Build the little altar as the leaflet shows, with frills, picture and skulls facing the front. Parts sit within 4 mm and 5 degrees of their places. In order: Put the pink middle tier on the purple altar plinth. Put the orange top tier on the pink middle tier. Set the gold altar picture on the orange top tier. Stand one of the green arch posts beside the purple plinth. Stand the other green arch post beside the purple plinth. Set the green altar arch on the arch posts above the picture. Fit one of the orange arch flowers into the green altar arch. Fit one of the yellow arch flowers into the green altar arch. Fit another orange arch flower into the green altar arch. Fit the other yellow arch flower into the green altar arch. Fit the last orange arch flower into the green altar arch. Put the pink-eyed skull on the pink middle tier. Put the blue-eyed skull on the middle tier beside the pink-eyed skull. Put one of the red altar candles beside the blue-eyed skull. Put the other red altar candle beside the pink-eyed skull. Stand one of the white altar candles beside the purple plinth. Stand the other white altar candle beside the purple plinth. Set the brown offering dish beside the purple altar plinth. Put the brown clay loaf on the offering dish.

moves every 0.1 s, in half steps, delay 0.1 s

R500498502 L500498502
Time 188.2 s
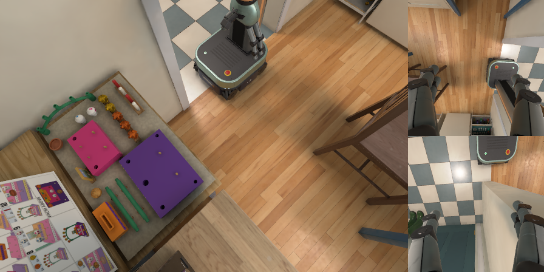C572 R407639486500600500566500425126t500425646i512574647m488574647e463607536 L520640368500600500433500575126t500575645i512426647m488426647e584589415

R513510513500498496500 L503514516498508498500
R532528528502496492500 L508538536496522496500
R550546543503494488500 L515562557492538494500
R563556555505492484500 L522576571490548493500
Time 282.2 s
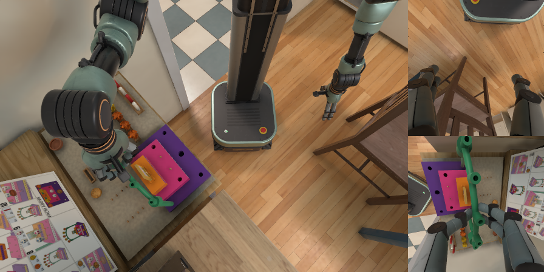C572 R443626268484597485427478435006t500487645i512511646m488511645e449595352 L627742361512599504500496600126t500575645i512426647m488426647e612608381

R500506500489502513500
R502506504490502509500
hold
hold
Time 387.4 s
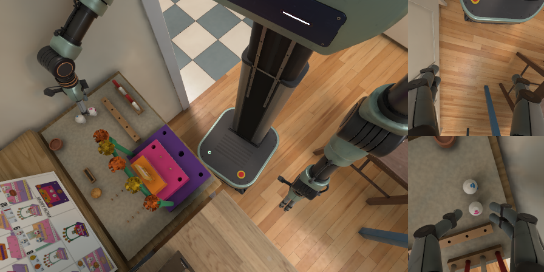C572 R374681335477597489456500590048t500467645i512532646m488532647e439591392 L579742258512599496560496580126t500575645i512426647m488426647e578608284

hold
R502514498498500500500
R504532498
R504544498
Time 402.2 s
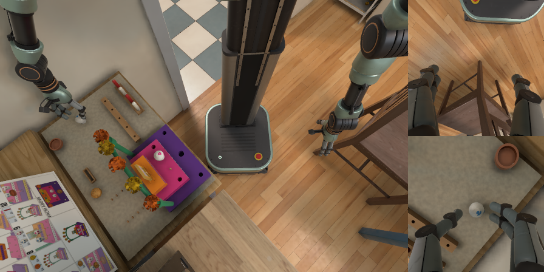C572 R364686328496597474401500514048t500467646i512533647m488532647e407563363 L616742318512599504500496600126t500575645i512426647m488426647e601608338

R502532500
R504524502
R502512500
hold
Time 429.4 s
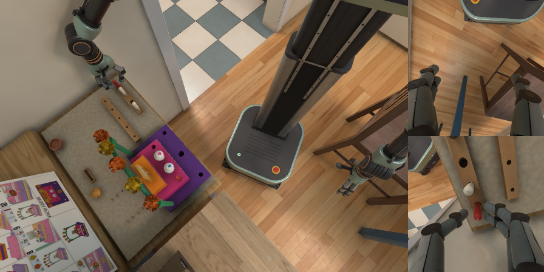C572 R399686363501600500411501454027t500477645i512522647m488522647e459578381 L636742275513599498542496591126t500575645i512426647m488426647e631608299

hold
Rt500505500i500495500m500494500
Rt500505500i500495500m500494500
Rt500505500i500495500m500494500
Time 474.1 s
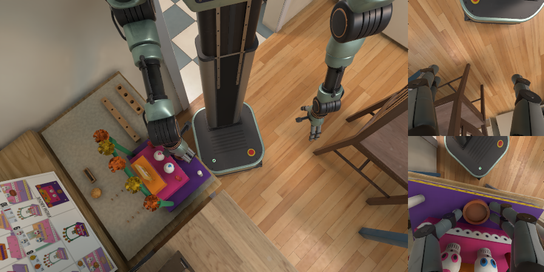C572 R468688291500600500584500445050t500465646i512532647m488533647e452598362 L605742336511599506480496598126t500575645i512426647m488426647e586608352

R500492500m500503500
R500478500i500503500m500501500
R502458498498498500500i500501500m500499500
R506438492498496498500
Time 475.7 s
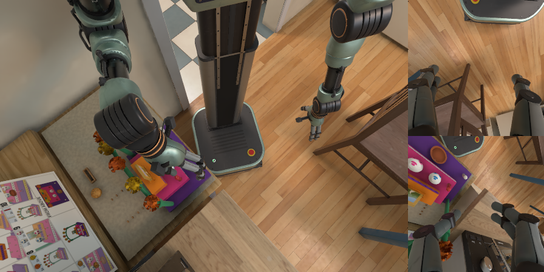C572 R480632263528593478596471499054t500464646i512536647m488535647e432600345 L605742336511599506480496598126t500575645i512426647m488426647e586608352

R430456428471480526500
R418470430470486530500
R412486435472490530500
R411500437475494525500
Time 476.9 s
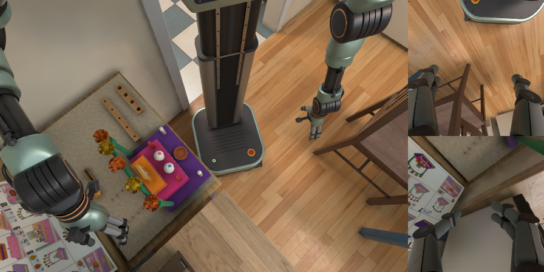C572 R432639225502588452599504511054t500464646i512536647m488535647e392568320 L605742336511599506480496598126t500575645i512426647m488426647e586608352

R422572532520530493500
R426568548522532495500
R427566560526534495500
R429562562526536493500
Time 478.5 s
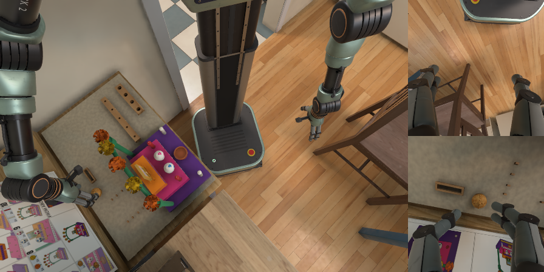C572 R387684256500600500584500446054t500464646i512535647m488535647e401581320 L605742336511599506480496598126t500575645i512426647m488426647e586608352

R514528503
R512538501500502500500
R506540500
R502536502
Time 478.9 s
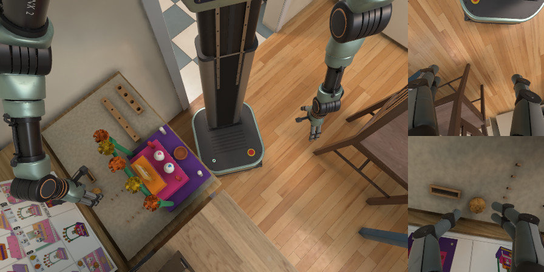C572 R389689256500600500584500446054t500464646i512535647m488535647e404585319 L604742336511599506480496598126t500575645i512426647m488426647e586608352

R502526502
R500512502
hold
R500498502
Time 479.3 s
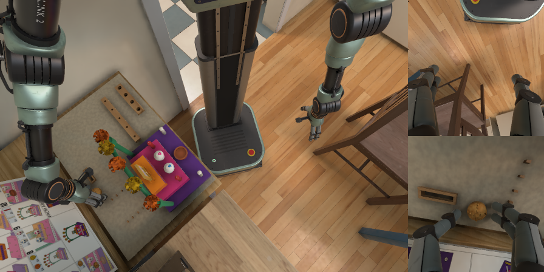C572 R389695256500600500584500445054t500464646i512535647m488535647e409589316 L605742336511599506480496598126t500575645i512426647m488426647e586608352

hold
Rt500504500i500496500m500496500
Rt500505500i500495500m500495500
Rt500505500i500495500m500495500
Rt500505500i500495500m500495500
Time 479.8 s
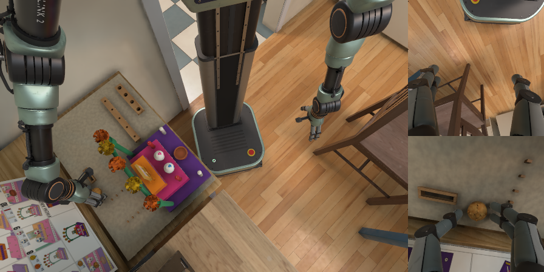C572 R389695256500600500584500445047t500467646i512532647m488532647e409589316 L605742336511599506480496598126t500575645i512426647m488426647e586608352

Rt500505500i500495500m500495500
Rt500505500i500494500m500494500
Rt500506500i500494500m500495500
Rt500506500i500494500m500495500
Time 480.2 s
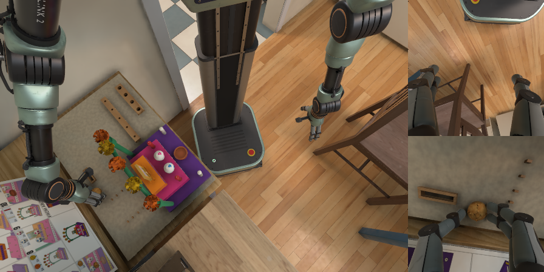C572 R389695256500600500584500445036t500473646i512526647m488526647e409589316 L605742336511599506480496598126t500575645i512426647m488426647e586608352

Rt500505500i500494500m500495500
Rt500506500i500498500m500494500
Rt500502499m500499499
Rt500505498i500496499m500497499
Rt500506497i500494498m500496498
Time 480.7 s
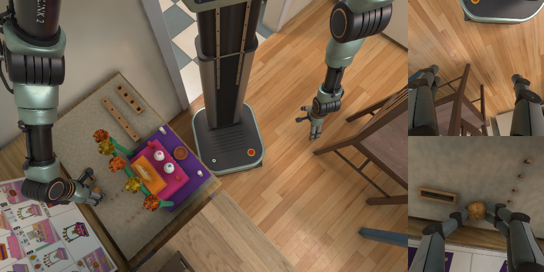C572 R389695256500600500584500445028t500477646i512523647m488523647e409589316 L605742336511599506480496598126t500575645i512426647m488426647e586608352

R502488502t500506498
R504476500i500494498
R514458495500496498500
R527444489498494496500m500496499
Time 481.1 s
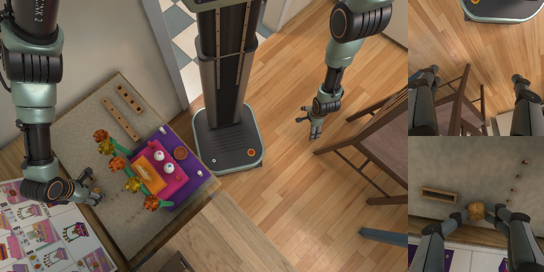C572 R390693256500600500584500445028t500478645i512523647m488522646e407587318 L605742336511599506480496598126t500575645i512426647m488426647e586608352

R551430475496490496500
R568424466496486494500
R578418460496482492500
R580416464496484492500
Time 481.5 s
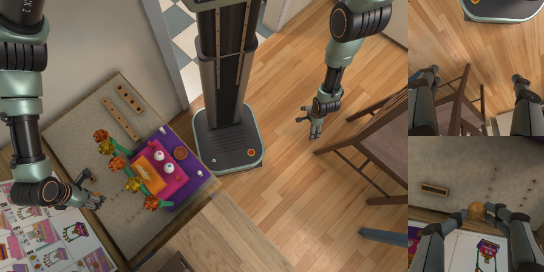C572 R398680251502600498587497451027t500478645i512522647m488522646e401582321 L604742336511599506480496598126t500575645i512426647m488426647e586608352

R578412466498484492500
R575414474500486492500
R571410478500488492500
R571404484500490492500
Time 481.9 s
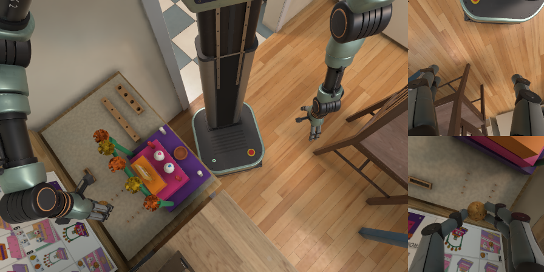C572 R414663243508600496592492462028t500478645i512522647m488522646e397576319 L605742336511599506480496598126t500575645i512426647m488426647e586608352

R568400490502492494500
R568398496504492494500
R566398499504494494500
R566402503504494494500
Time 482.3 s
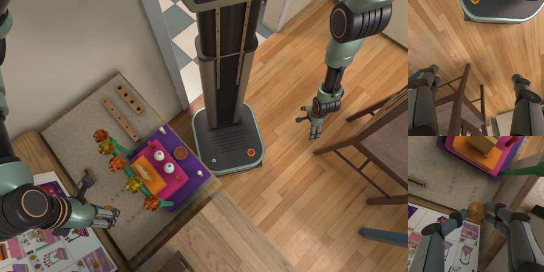C572 R428643241512599498594488467028t500478645i512522647m488522646e392568314 L605742336511599506480496598126t500575645i512426647m488426647e586608352

R573406512506494494500
R579414522508496494500
R586426534510496493500
R590440543510496493500
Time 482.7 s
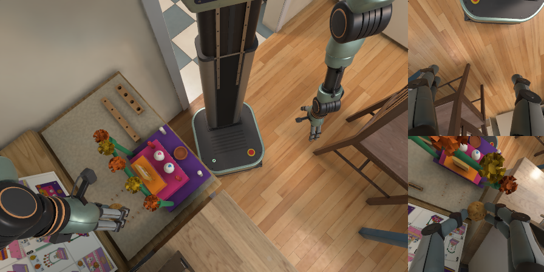C572 R443624242516599502594485470027t500478645i512522647m488522646e391564308 L605742336511599506480496598126t500575645i512426647m488426647e586608352

R595458553508498496500
R589480559506502498500
R572522568500508504500
R544564570493512510500
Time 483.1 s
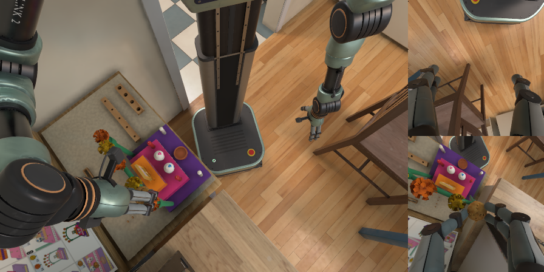C572 R462616252519598507594484470027t500478645i512522647m488522646e405583308 L605742336511599506480496598126t500575645i512426647m488426647e586608352

R522590571491514511500
R510598568493514510500
R501600560497512510500
R499602558499512510500
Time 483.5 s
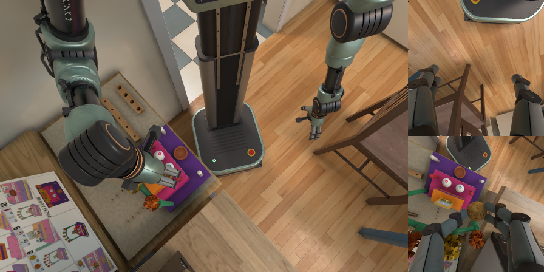C572 R468632265513599501592488463027t500478645i512522647m488522646e423598330 L605742336511599506480496598126t500575645i512426647m488426647e586608352

R497604556501512510500
R497602556500512508500
R499604558500512508500
R499600556498512508500
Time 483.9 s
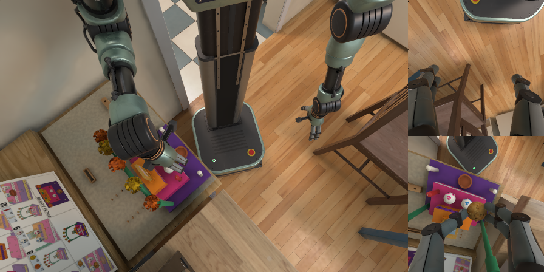C572 R468654277507600501589494455027t500478645i512522647m488522646e438600352 L605742336511599506480496598126t500575645i512426647m488426647e586608352

R499600556498514508500
R499596550498512508500
R498580534500508506500
R499562520
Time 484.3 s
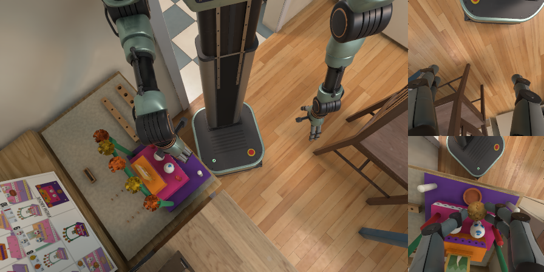C572 R468674288501600500585499447027t500478645i512522647m488522646e449597363 L605742336511599506480496598126t500575645i512426647m488426647e586608352

R498534506
hold
hold
hold
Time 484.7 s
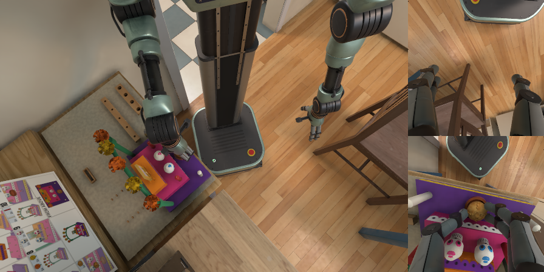C572 R468683291500600500584500446027t500478645i512522647m488522646e451597363 L605742336511599506480496598126t500575645i512426647m488426647e586608352

R498504500
R498508500
R498510500
R500508500
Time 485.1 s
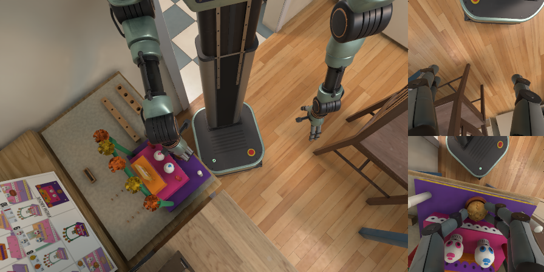C572 R467684291500600500584500446027t500478645i512522647m488522646e451597363 L605742336511599506480496598126t500575645i512426647m488426647e586608352

R500508500
R500508500
hold
R500502500
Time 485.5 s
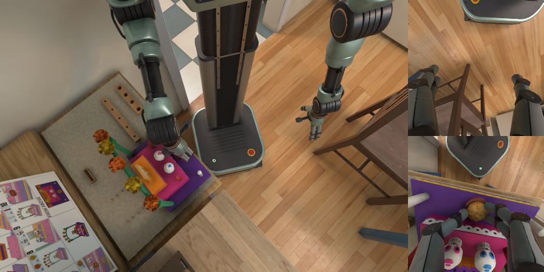C572 R467686291500600500584500446027t500478645i512522647m488522646e451598362 L605742336511599506480496598126t500575645i512426647m488426647e586608352

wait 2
Rt500503499i500497499m500498499
Rt500501500i500500501m500500501
Rt500499500i500502500m500502500
Rt500497500i500503500m500503500
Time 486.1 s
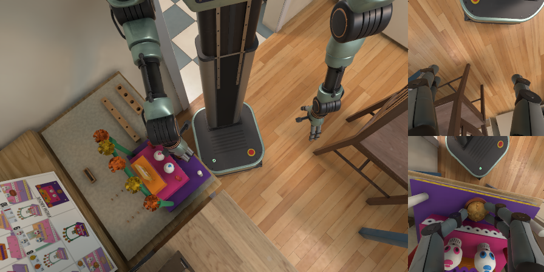C572 R467686290500600500584500446028t500477646i512522646m488522646e451598362 L605742336511599506480496598126t500575645i512426647m488426647e586608352

Rt500496500i500505500m500505500
Rt500496500i500505500m500505500
Ri500505500m500505500
Ri500504500m500504500
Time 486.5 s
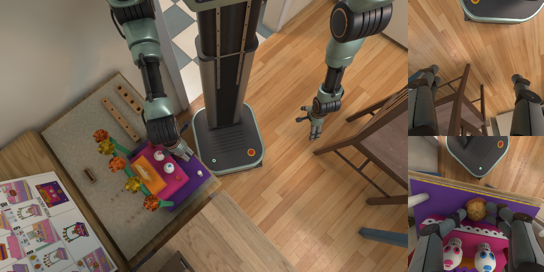C572 R467686291500600500584500446036t500473646i512526646m488526646e451598362 L605742336511599506480496598126t500575645i512426647m488426647e586608352

Ri500501500m500501500
Rt500499500
R498490500i500499500
R498476500
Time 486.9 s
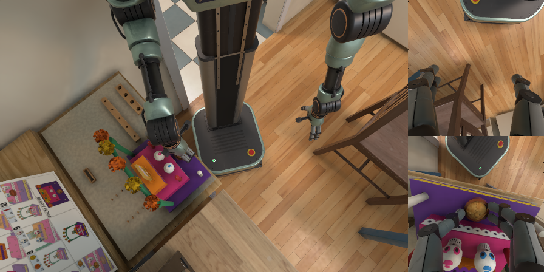C572 R467686290500600500584500446040t500471646i512529646m488529646e451598362 L605742336511599506480496598126t500575645i512426647m488426647e586608352

R502456500498500498500
R506434496496500496500
R513414489494500492500
R521398481489502487500
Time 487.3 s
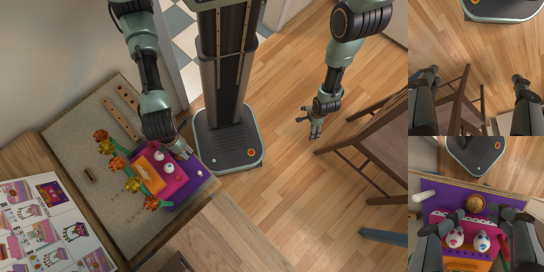C572 R468675290502600498584498446040t500471646i512528646m488528646e450596365 L605742336511599506480496598126t500575645i512426647m488426647e586608352

R527394477485502483500
R529390472483502481500
R527396475485500481500
R523414479487500485500
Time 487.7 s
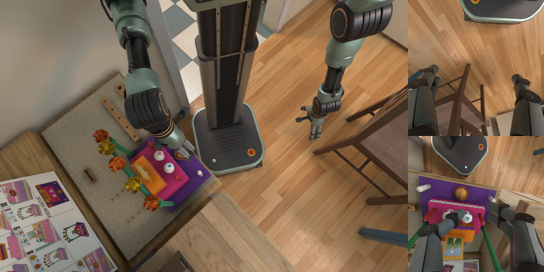C572 R474653284513598487582482446040t500471646i512528646m488528646e447593368 L605742336511599506480496598126t500575645i512426647m488426647e586608352

R515444487491500490500
R508474494
R502492498500500498500
hold
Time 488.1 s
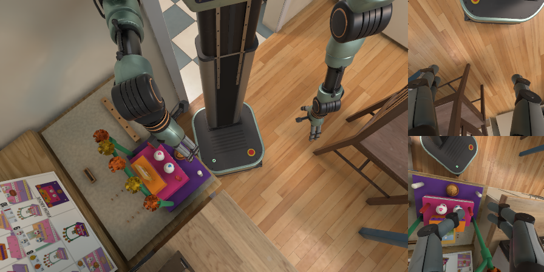C572 R476643282519597482581475447040t500471646i512528646m488528646e443593368 L605742336511599506480496598126t500575645i512426647m488426647e586608352

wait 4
R500500500
hold
hold
R500500500
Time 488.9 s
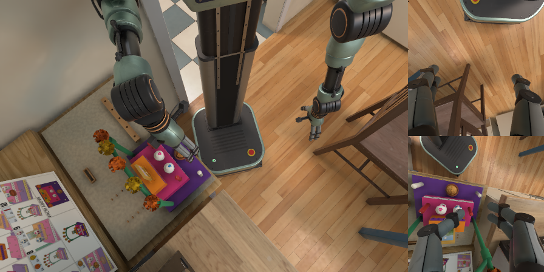C572 R476644282519597483581475447040t500471646i512528646m488528646e442593367 L605742336511599506480496598126t500575645i512426647m488426647e586608352

hold
B500501500
B496508500
B488520500
B480534499
B474545499
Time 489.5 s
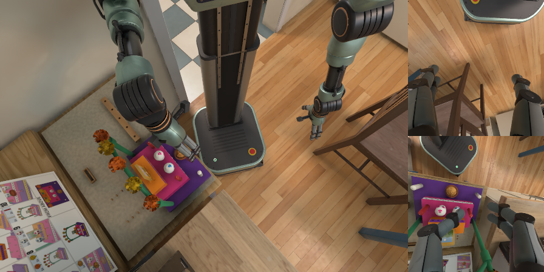C572 R478644283519597483581475447040t500471646i512528646m488528646e445593370 L607741337512599507480496598126t500575645i512426647m488426647e588608355

B472549499
B471550500
B474545500
B480535500
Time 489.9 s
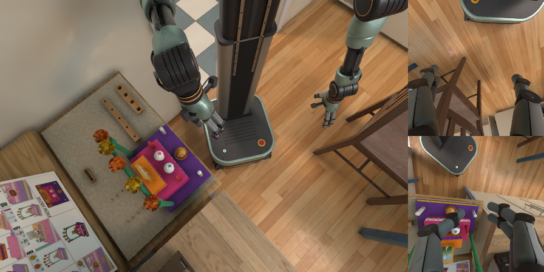C572 R496643300519597482581475447040t500471646i512528646m488528646e462593385 L624742353511599506480497598126t500575645i512426647m488426647e605608369

B487522499
hold
hold
hold
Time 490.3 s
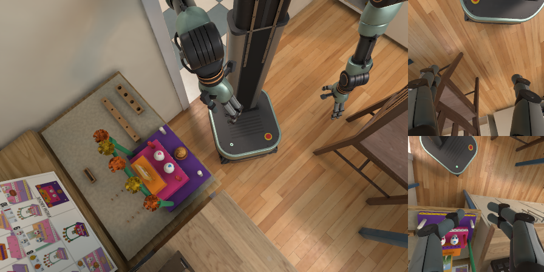C572 R505643308518597482581475447040t500471646i512528646m488528646e469593393 L633742361511599505480497598126t500575645i512426647m488426647e613608377

hold
hold
hold
hold
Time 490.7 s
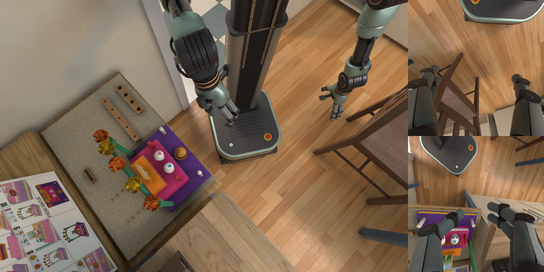C572 R503644306519597483581475447040t500471646i512528646m488528646e470593393 L632742360511599506480496598126t500575645i512426647m488426647e613608377

hold
hold
hold
hold
